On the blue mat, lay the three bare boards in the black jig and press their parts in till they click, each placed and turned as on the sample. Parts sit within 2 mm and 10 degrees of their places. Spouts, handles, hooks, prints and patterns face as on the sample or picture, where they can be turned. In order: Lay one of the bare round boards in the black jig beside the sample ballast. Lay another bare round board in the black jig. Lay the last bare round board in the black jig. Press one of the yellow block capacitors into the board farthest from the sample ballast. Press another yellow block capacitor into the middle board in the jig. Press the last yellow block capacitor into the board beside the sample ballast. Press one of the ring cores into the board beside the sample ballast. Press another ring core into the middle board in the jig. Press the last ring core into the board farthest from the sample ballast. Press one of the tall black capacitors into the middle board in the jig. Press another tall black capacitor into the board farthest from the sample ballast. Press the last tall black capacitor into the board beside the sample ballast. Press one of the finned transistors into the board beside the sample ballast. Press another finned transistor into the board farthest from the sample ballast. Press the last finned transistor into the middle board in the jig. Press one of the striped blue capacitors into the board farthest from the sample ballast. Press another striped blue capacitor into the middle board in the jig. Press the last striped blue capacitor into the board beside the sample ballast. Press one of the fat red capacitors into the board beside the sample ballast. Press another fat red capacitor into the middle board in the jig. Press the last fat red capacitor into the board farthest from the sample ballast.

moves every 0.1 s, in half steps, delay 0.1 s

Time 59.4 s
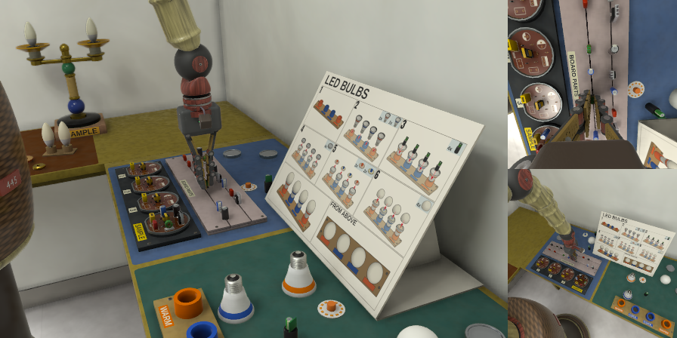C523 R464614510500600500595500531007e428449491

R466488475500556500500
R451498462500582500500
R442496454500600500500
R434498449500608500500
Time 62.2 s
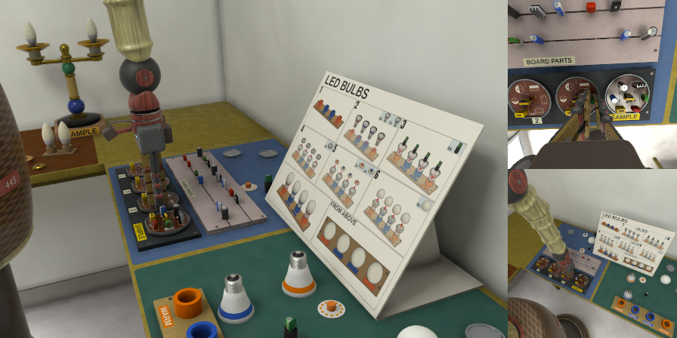C523 R439617491500600500534500406007e422444483

R498508498
hold
hold
R498502498500500500510
R498498498500500498506
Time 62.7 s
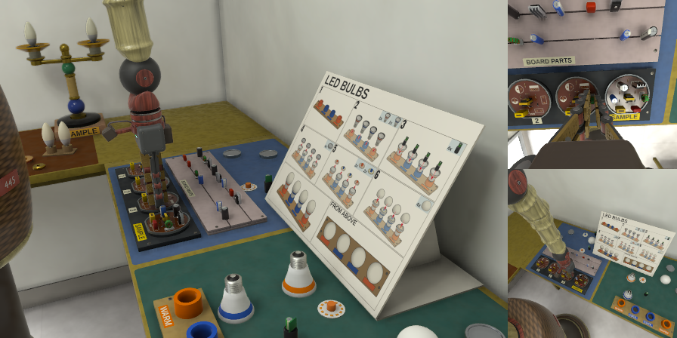C523 R439617491500600500534500406007e422445483

R498496498
hold
hold
hold
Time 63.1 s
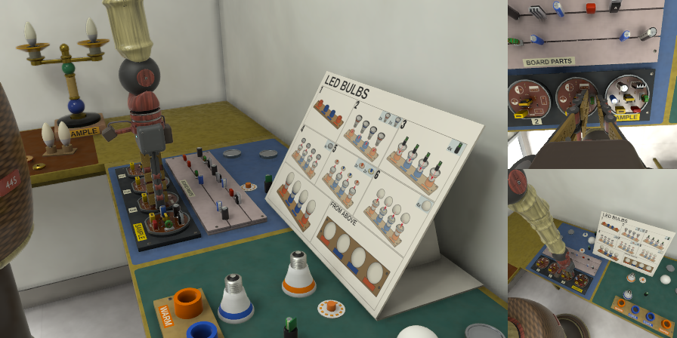C523 R439617491500600500534500406015e422444483

hold
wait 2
R498486498
R498476498
R498468500
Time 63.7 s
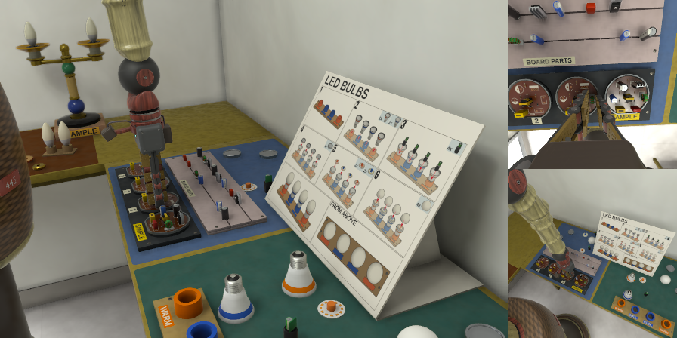C523 R438616491500600500534500406013e422444483

R500468504500504500504
R505478518500520500500
R513490537502540500500
R523496566502568502500
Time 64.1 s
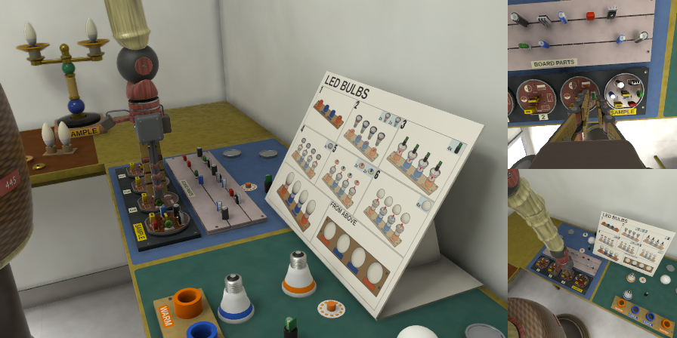C523 R439611492500600500530500404014e419439483

R533496590500590500500
R538496603500606500500
R538496607502612500500
R538496605502614500500
